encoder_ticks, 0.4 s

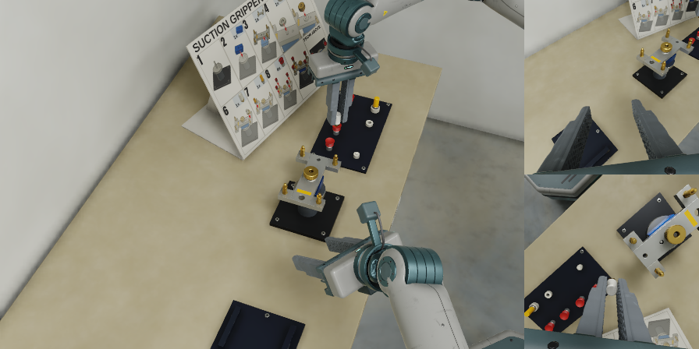R joints 102 26 -92 87 -80 94 -70, 656 -121 1046, 0 0 -100, 76 65 -1, 15. L joints 109 73 -98 132 -102 51 31, 581 264 1093, 60 -42 -68, -57 -82 0, 58. Torso joints 682. Base. Camera 428 942 2062, 23 -63 -75, -94 -35 1
3208,2345,999,3036,1143,3116,1254,15,3286,2879,931,3545,891,2631,2397,58,682,0,0,2048

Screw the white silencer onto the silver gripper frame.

3180,2257,1013,2968,1118,3107,1017,0,3286,2879,932,3546,891,2631,2398,58,682,0,0,2048
